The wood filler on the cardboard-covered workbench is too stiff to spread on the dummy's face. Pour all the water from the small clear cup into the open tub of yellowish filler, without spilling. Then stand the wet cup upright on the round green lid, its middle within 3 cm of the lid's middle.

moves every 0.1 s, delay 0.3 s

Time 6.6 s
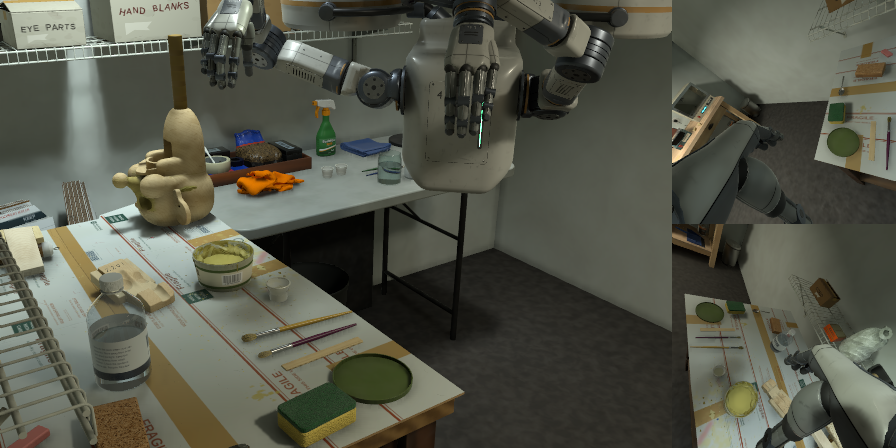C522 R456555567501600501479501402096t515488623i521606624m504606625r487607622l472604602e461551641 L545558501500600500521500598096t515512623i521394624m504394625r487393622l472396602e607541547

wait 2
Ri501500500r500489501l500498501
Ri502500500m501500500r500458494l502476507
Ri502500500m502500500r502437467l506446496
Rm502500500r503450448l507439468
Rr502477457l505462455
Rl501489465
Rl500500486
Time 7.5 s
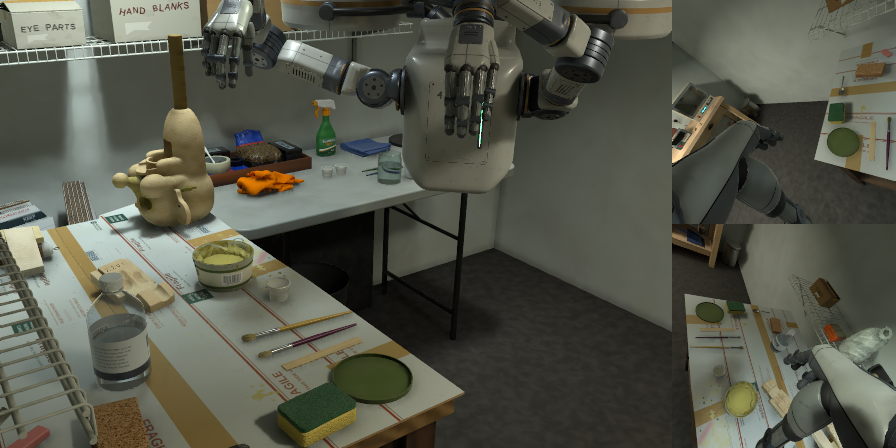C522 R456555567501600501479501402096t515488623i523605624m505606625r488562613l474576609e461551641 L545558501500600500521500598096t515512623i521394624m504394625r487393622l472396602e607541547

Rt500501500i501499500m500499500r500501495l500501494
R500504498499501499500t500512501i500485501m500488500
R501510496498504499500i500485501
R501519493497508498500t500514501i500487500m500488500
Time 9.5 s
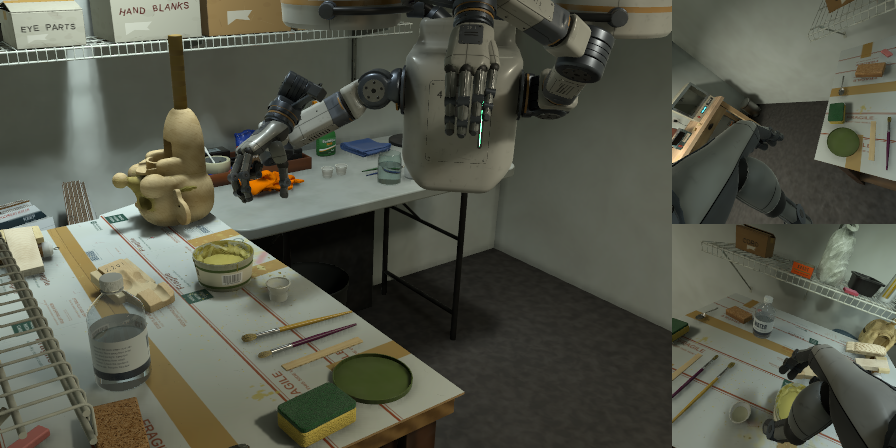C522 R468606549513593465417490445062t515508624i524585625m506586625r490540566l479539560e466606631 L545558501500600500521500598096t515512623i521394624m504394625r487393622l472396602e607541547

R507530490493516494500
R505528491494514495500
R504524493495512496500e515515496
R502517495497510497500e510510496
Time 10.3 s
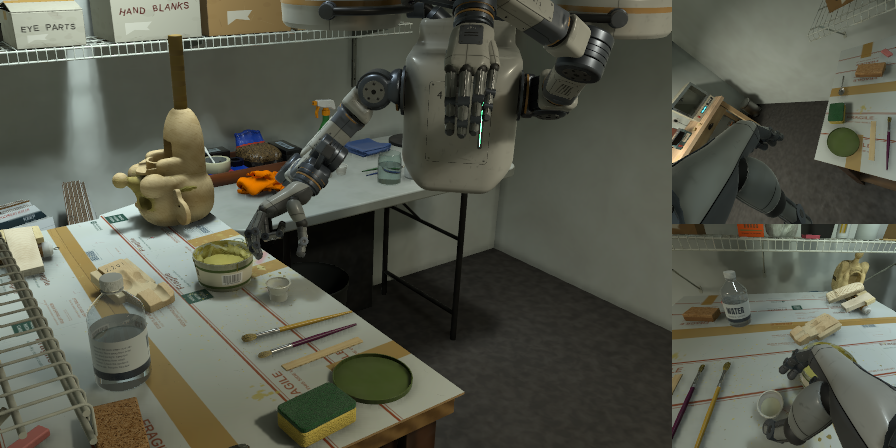C522 R474632539505582444401499489062t515508624i524586625m506586625r490540566l479539560e480623628 L545558501500600500521500598096t515512623i521394624m504394625r487393622l472396602e607541547

hold
R499500500
R498503500500499500500
R497507500500498500500
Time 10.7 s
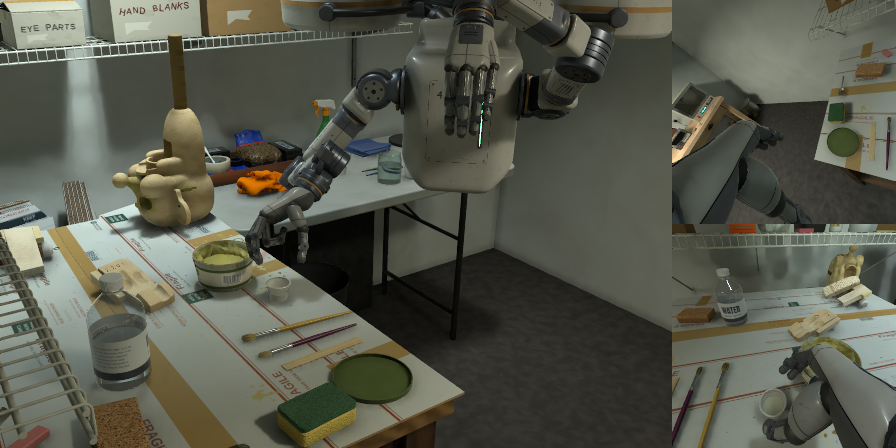C522 R475634539505581442400500492062t515508624i524586625m506586625r490540566l479539560e481624628 L545558501500600500521500598096t515512623i521394624m504394625r487393622l472396602e607541547

R497513498500498500500
R499518495500498500500
R500519493
R500518494
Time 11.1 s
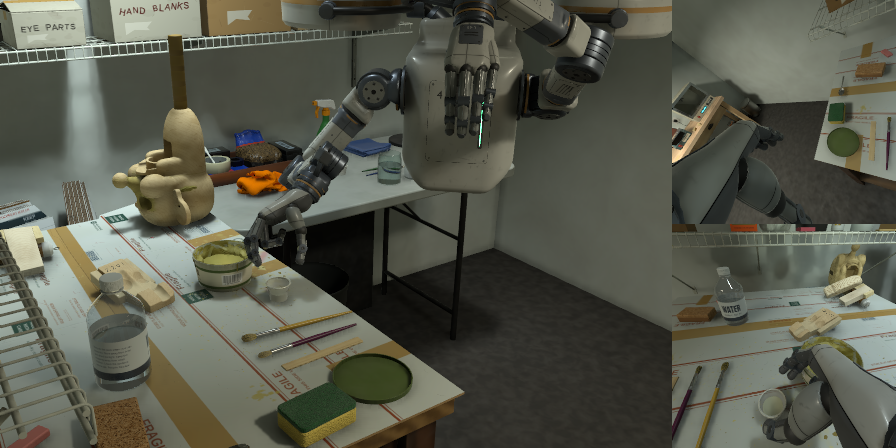C522 R474635539505581442400500491062t515508624i524586625m506586625r490540566l479539560e481624629 L545558501500600500521500598096t515512623i521394624m504394625r487393622l472396602e607541547

R501516495t500505500i500497500m500498500r500500499l500500499
R501513495i500495500m500495500r501500500l501500500
R500509496r501500500
R500506498t500503500i500498500m500498500r500500499
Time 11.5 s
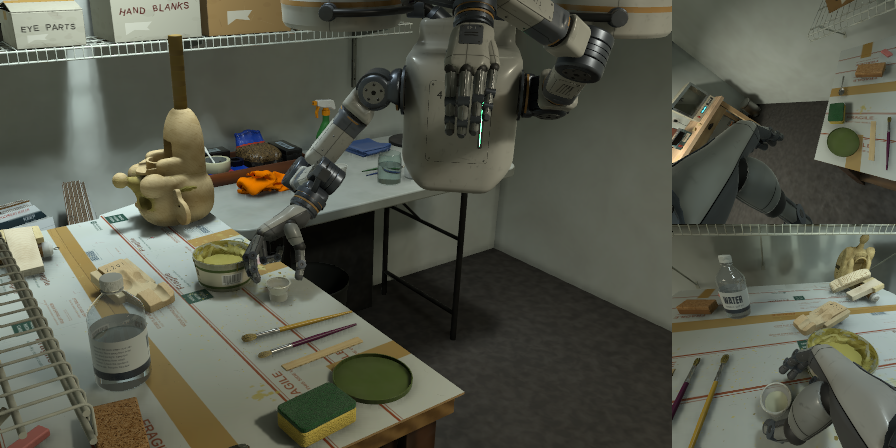C522 R473642537507581442401500489062t515508624i524586625m506586625r490540566l479539560e483625630 L545558501500600500521500598096t515512623i521394624m504394625r487393622l472396602e607541547

Rt500499500r499500500
Rt500504500i500497500m500497500r499500499l500500499
R500500500t500504500i500495500m500495500r500500501l499500500
Ri500495500m500495500
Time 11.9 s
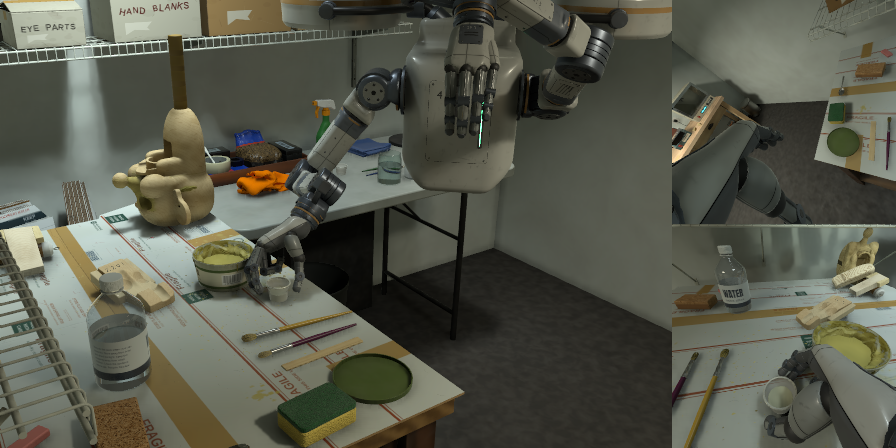C522 R474647535506581442401500489053t515513624i524581625m506581625r491540566l479539559e484627630 L545558501500600500521500598096t515512623i521394624m504394625r487393622l472396602e607541547

Rt500504500i500495500m500495500l500500501
Rt500504500i500495500m500495500
Rt500504500i500495500m500495500
Rt500504500i500495500m500495500
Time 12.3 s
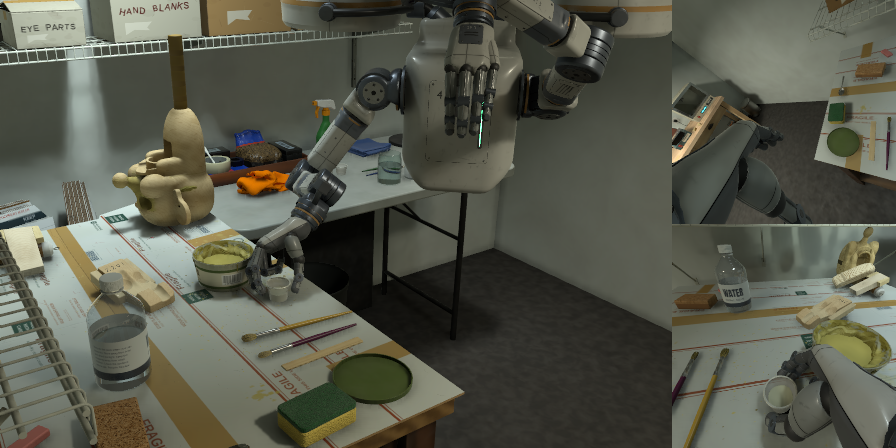C522 R474647535506581442401500489046t515516624i524577625m506578625r490540566l478539559e485627630 L545558501500600500521500598096t515512623i521394624m504394625r487393622l472396602e607541547

Rt500504500i500495500m500495500
Rt500500499i500498500m500495500
Rt500502500m500499500
Rt500507499i499497499m500498499r500500498l500500498
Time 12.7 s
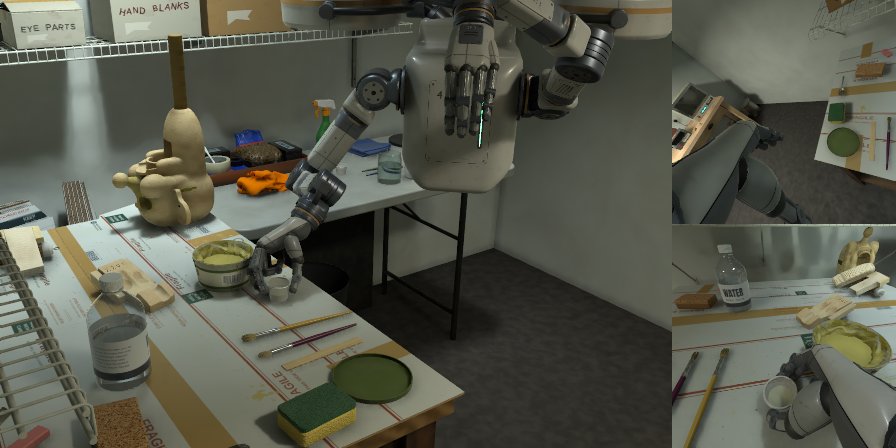C522 R474647535506581442401500489036t515520625i524571625m506572625r490540566l479539560e485627630 L545558501500600500521500598096t515512623i521394624m504394625r487393622l472396602e607541547

Rt500508499m500499499r500500497l501500497
Rt500508499m500497499
Rr500500497l501501497
Ri500497500r500500497
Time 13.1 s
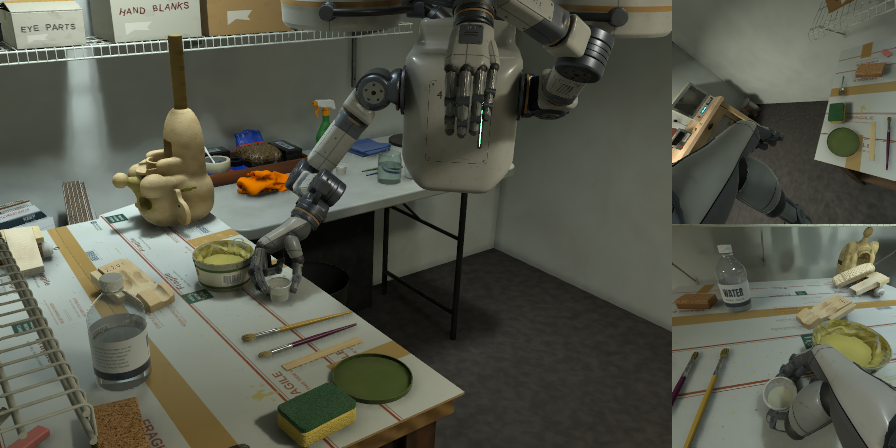C522 R474647535506581442401500489033t515521625i524569625m506569626r490540566l478539559e485627630 L545558501500600500521500598096t515512623i521394624m504394625r487393622l472396602e607541547

Rr500500497l500500498
Ri500496499r500501498l500501498
R500495500
R500489500e494496496
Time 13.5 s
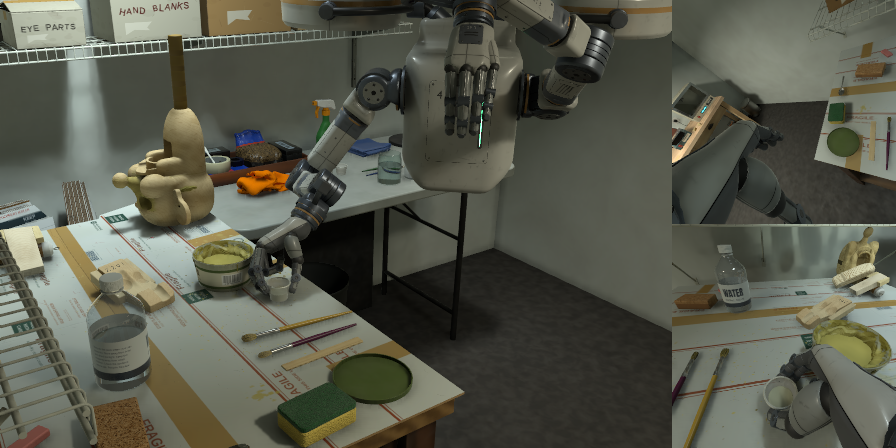C522 R474647535506581442401500489032t515522624i523569625m506569625r490540563l479540556e485627630 L545558501500600500521500598096t515512623i521394624m504394625r487393622l472396602e607541547

R499481501t501506499r499501499
R498474502
R496466503
R492459506501501500500
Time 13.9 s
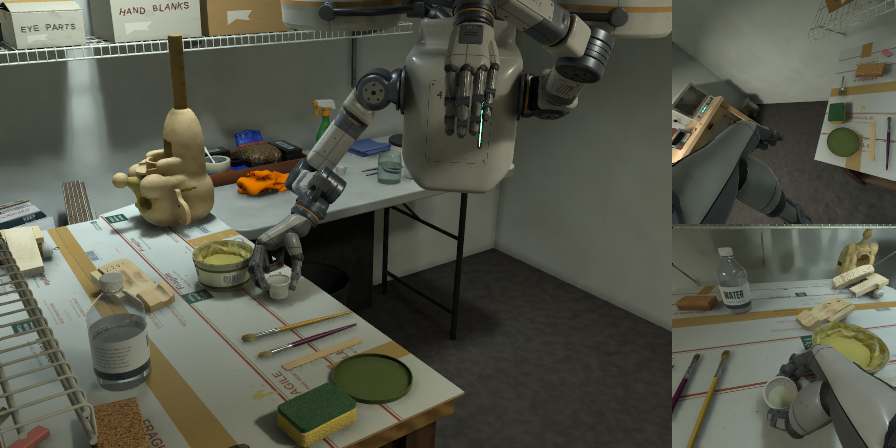C522 R474645535506581442401500489032t515522625i524569625m506569626r491541560l479541554e484626629 L545558501500600500521500598096t515512623i521394624m504394625r487393622l472396602e607541547

R485456511501502500500e484486492
R479459516501502500500e482483499
R471469521504500502500
R466481524507497504500
